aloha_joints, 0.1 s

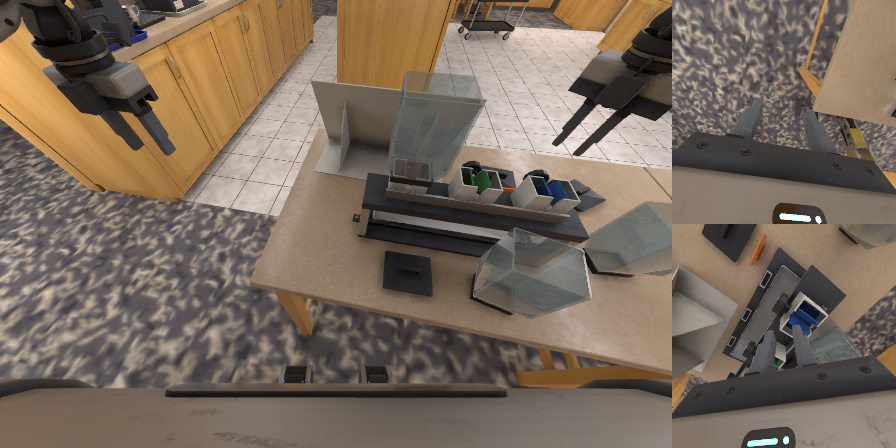R joints 92 66 -77 84 -91 104 72, 460 -418 1054, 1 0 -100, -81 -59 0, 25. L joints 85 59 -69 94 -91 107 21, 458 331 1052, 1 0 -100, -22 -98 0, 56. Torso joints 430. Base. Head 0 54. Camera 111 1 1293, 58 0 -81, 0 -100 0
[1.486, 1.031, -1.202, 1.635, -1.596, 1.864, 0.370, 0.51, 1.598, 1.152, -1.348, 1.470, -1.589, 1.816, 1.256, 0.22, 0.430, 0.000, 0.000, 0.000, 0.000, 0.949]

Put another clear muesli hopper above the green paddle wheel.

[1.485, 1.030, -1.202, 1.640, -1.596, 1.864, 0.374, 0.51, 1.597, 1.158, -1.347, 1.475, -1.588, 1.815, 1.255, 0.22, 0.430, 0.004, 0.000, -0.078, 0.000, 0.949]
